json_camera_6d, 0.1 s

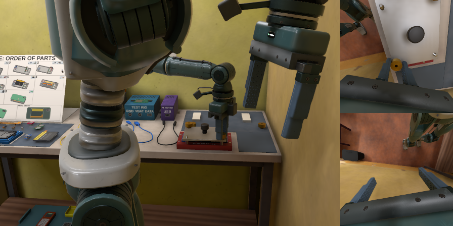R 140 0 482, -14 94 31, -21 -33 92, 110. L 174 72 1140, 3 94 33, 55 -29 78, 28. Base. Camera 500, -3 -94 -33
{"right": {"position": [0.140, 0.000, 0.482], "rotation": [-0.967, -0.067, -0.246, -0.210, -0.334, 0.919], "gripper": 0.110}, "left": {"position": [0.174, 0.072, 1.140], "rotation": [-0.832, -0.161, 0.531, 0.554, -0.289, 0.781], "gripper": 0.028}, "base": [0.000, 0.000, 0.000]}

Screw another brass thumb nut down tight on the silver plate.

{"right": {"position": [0.140, 0.000, 0.482], "rotation": [-0.967, -0.068, -0.246, -0.210, -0.335, 0.919], "gripper": 0.110}, "left": {"position": [0.174, 0.071, 1.140], "rotation": [-0.428, -0.286, 0.857, 0.904, -0.166, 0.395], "gripper": 0.023}, "base": [0.000, 0.000, 0.000]}
